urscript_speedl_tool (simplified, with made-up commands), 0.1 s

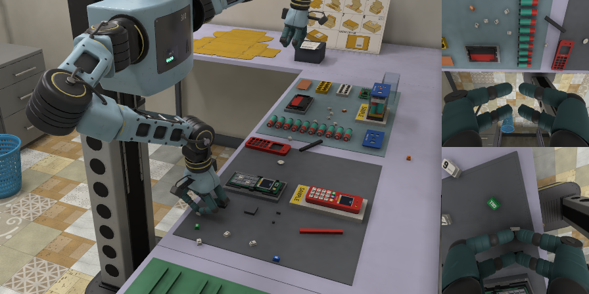R -37 684 940, 8 99 10, -78 0 63, 3, tips 19 -9 109, 19 9 110, -19 7 108, -19 -7 108. L 224 442 1465, -11 99 5, -39 0 -92, 7, tips 19 12 109, 19 -12 109, -19 -12 109, -19 12 109. Base. Camera 1492, 0 48 88, 100 0 0

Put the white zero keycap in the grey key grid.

right: speedl(in_tool([-0.026, -0.015, -0.073, 0.11, 0.02, 1.06]), a=5)
right: rq_move(255)
right: set_thumb([0.000, 0.000, 0.000])
right: set_index([0.000, 0.000, 0.000])
right: set_middle([0.000, 0.000, 0.000])
right: set_ring([0.000, 0.000, 0.000])
left: speedl(in_tool([0.000, 0.000, 0.000, 0.00, 0.00, 0.00]), a=5)
left: rq_move(238)
left: set_thumb([0.000, 0.000, 0.000])
left: set_index([0.000, 0.000, 0.000])
left: set_middle([0.000, 0.000, 0.000])
left: set_ring([0.000, 0.000, 0.000])
set_base([0.000, 0.000, 0.00])
